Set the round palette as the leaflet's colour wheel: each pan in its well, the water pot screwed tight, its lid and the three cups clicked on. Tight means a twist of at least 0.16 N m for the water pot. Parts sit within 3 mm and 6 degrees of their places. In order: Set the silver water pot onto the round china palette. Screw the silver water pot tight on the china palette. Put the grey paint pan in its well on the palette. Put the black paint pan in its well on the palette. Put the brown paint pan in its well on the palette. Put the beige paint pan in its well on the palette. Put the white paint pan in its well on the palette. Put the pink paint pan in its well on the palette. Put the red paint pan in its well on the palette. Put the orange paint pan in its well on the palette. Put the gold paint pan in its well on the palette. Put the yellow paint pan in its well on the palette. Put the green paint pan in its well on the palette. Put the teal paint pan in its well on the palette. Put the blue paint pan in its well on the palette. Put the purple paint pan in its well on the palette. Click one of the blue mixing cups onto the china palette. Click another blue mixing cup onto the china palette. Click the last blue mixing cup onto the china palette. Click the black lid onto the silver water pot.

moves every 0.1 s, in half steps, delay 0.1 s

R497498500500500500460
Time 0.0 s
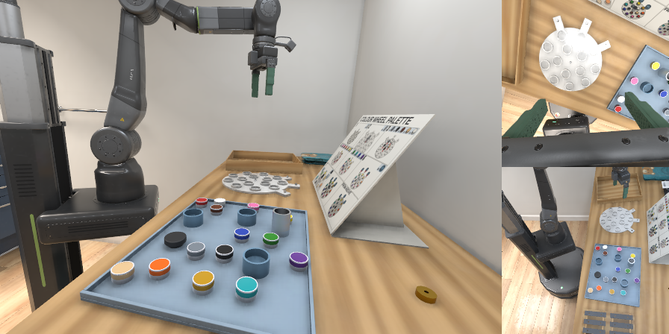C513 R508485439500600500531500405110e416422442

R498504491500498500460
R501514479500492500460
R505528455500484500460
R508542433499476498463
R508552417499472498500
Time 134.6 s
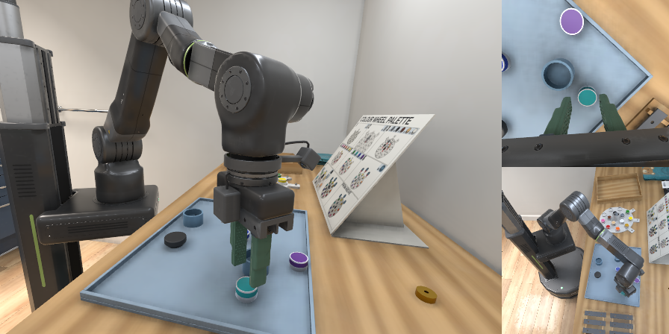C513 R501554318500600500553500415039e451454385

hold
hold
hold
R498506501
R498516501
R498520501
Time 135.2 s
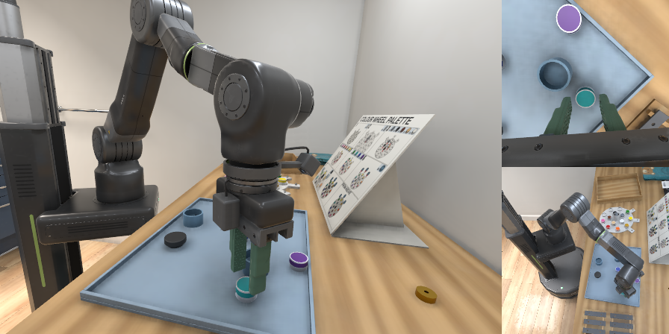C513 R501555318500600500553500415039e452455385

R498514501
R498508501
hold
hold
hold
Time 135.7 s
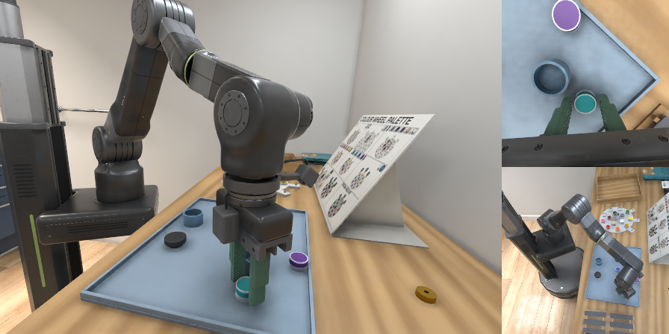C513 R501558318500600500553500415039e453456384

R498498501500500500461
hold
hold
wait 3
R498488501
R498470501
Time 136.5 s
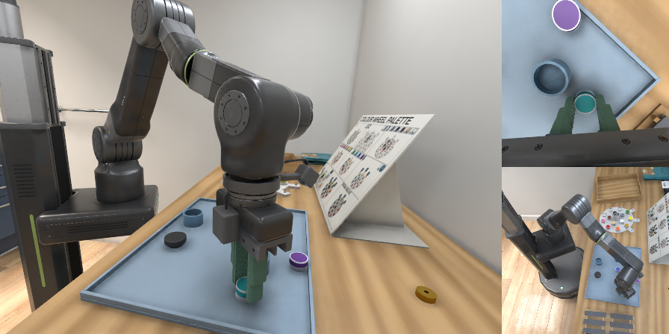C513 R501558318500600500553500415029e452456384

R498458501
R498458501
R498470501
R498486501
hold
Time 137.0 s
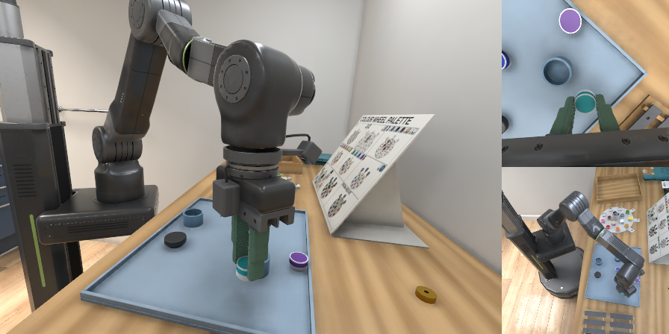C513 R501550318500600500553500415029e450453386

hold
R499488518
R501480540
R506478572
R509486598500498500500
R511490611
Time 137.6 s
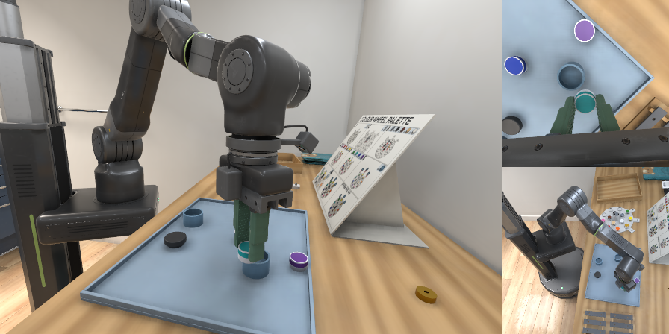C513 R502547329500600500553500415029e448446395

R512492615
R512494615
R511494614
R511492614500498500500
R511492614
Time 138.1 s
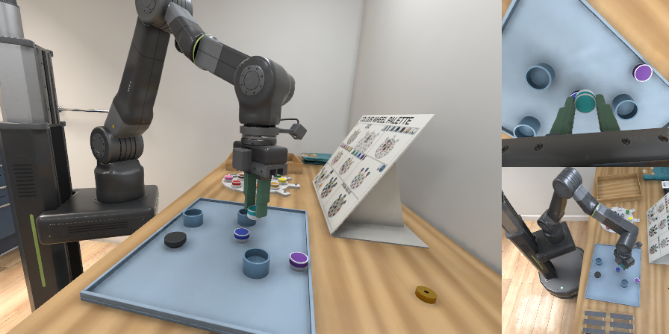C513 R505545359500600500553500415029e444437412

R511492614
R513494613
R513494613503498500500
R511494614
R511492614
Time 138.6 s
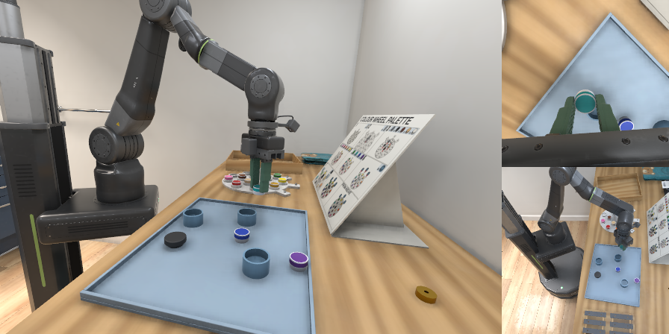C513 R508544389500600500555500416029e441432426

R511492614
R511494614
R512492615502498499500
R511492614
R511494614
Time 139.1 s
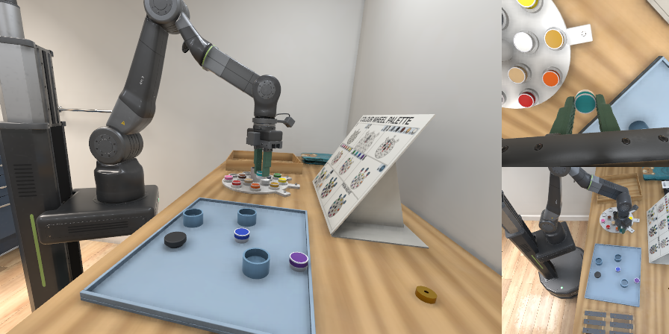C513 R511542419500600500555500417029e438429439

R511494614
R513492613
R513494613
R513496613500498500500
R511500611
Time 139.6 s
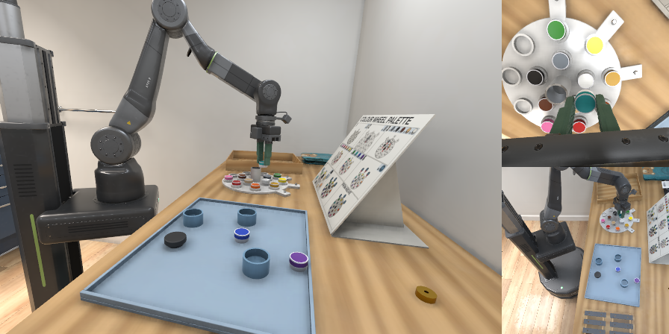C513 R514541450500600500555500417029e438430450

R509506605
R509516592
R508526578
R507534553
R502538529
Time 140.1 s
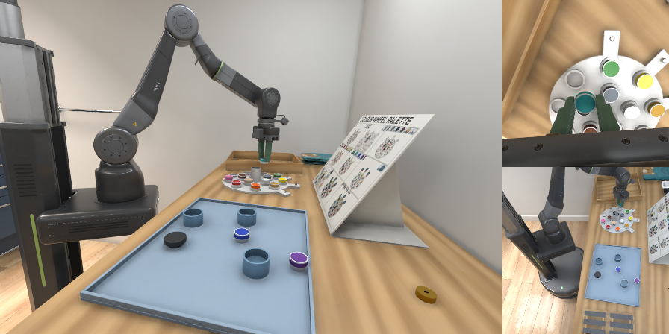C513 R517545474500600499556499417029e442434460

R499538508
R498536501
R499528498
R499522498
R499516498
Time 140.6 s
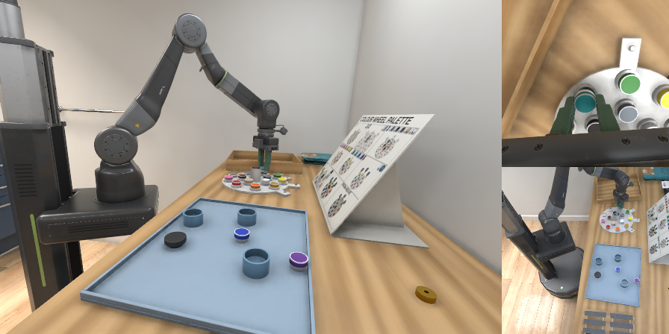C513 R517555477500600500556500417029e447437463

R497514500
R497508500
hold
hold
R499500498500498500514
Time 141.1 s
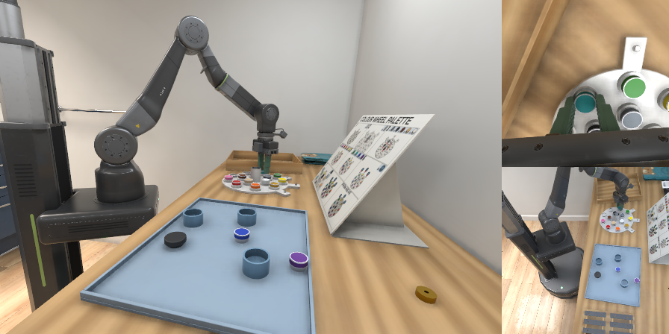C513 R517557477500600500556500417029e448438463

R499500498500498500510
hold
hold
R499488498
R498470494
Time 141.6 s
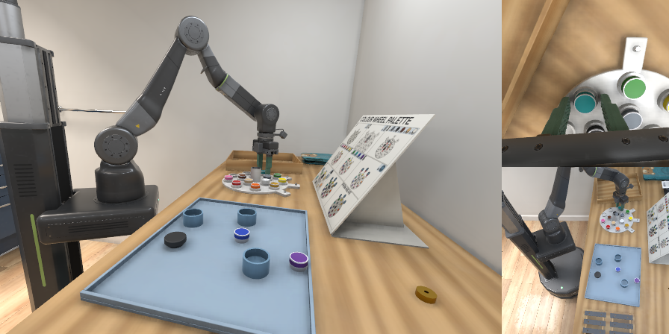C513 R517557477500600500557500418039e447438463

R496452475
R491440446
R485444420500498500500
R483460404
R482478394500496500500
